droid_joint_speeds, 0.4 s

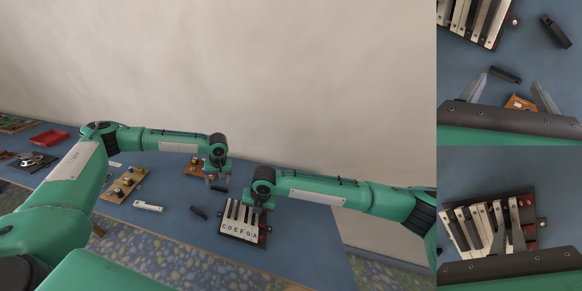R joints 78 24 -95 112 76 -85 89, 466 -29 51, 0 0 -100, 0 -100 0, 11. L joints 87 38 -97 108 85 -82 -93, 540 145 94, -1 0 -100, -28 96 0, 80. Torso joints 598. Base. Camera 139 25 623, 76 22 -61, 28 -96 0

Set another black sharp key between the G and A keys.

[0.00, 0.00, 0.00, -0.01, 0.00, 0.00, 0.00, 0.81, 0.00, 0.05, 0.01, 0.01, 0.00, 0.00, 0.05, 0.27, 0.000, 0.000, 0.000, 0.000]
